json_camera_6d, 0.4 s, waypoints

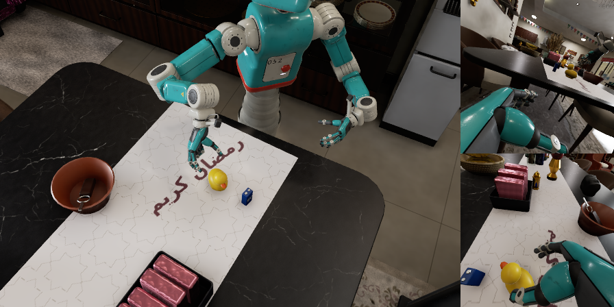R -52 18 1080, 52 75 42, -80 59 -6, 54, tips 10 -1 82, 15 62 83, 4 63 83, -7 27 43, -14 25 39. L 275 -67 1300, -97 10 20, 5 -78 62, 63, tips 10 8 81, 14 -69 82, 3 -70 83, -8 -70 80, -19 -69 68. Camera 1758, 2 -59 -81
{"right": {"position": [-0.052, 0.018, 1.080], "rotation": [0.295, 0.309, -0.904, -0.805, 0.591, -0.061], "gripper": 0.054, "thumb": [0.010, -0.001, 0.082], "index": [0.015, 0.062, 0.083], "middle": [0.004, 0.063, 0.083], "ring": [-0.007, 0.027, 0.043], "little": [-0.014, 0.025, 0.039]}, "left": {"position": [0.275, -0.067, 1.300], "rotation": [-0.220, -0.613, -0.759, 0.050, -0.784, 0.619], "gripper": 0.063, "thumb": [0.010, 0.008, 0.081], "index": [0.014, -0.069, 0.082], "middle": [0.003, -0.070, 0.083], "ring": [-0.008, -0.070, 0.080], "little": [-0.019, -0.069, 0.068]}}

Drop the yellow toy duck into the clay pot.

{"right": {"position": [-0.024, 0.064, 1.107], "rotation": [0.295, 0.308, -0.904, -0.805, 0.590, -0.062], "gripper": 0.055, "thumb": [0.011, -0.001, 0.082], "index": [0.016, 0.062, 0.083], "middle": [0.004, 0.063, 0.083], "ring": [-0.007, 0.027, 0.043], "little": [-0.014, 0.026, 0.039]}, "left": {"position": [0.274, -0.067, 1.300], "rotation": [-0.221, -0.612, -0.759, 0.051, -0.785, 0.617], "gripper": 0.063, "thumb": [0.010, 0.008, 0.081], "index": [0.014, -0.069, 0.082], "middle": [0.003, -0.070, 0.083], "ring": [-0.008, -0.070, 0.080], "little": [-0.019, -0.069, 0.068]}}
